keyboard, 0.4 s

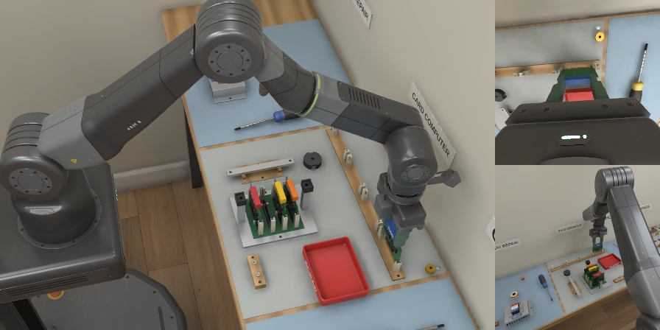R 289 1026 680, 5 100 2, 25 0 -97, 47. Base. Camera 1121, 0 77 63, 100 0 0

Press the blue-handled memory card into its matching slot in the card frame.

> a2 r23 x10
